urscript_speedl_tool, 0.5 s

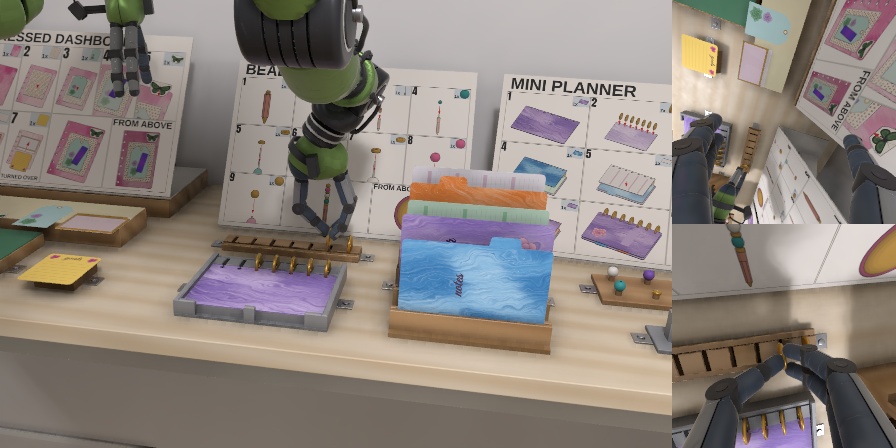R 0 386 1006, 17 98 6, 97 -16 -18, 0, tips 0 -7 144, 12 7 146, -12 8 146. L -317 188 1128, 8 100 -3, -5 3 100, 126, tips 0 75 145, 12 -74 147, -12 -74 147. Base. Camera 434, 1 35 94, 100 -3 0

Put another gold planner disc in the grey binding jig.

speedl(in_tool([-0.132, -0.138, -0.071, 0.00, 0.00, 0.00]), a=5) # right
rq_move(255) # right
set_thumb([0.000, 0.000, 0.000]) # right
set_index([0.000, 0.000, 0.000]) # right
set_middle([0.000, 0.000, 0.000]) # right
speedl(in_tool([0.000, 0.000, 0.000, 0.00, 0.00, 0.00]), a=5) # left
rq_move(0) # left
set_thumb([0.000, 0.000, 0.000]) # left
set_index([0.000, 0.000, 0.000]) # left
set_middle([0.000, 0.000, 0.000]) # left
set_base([0.000, 0.000, 0.000])
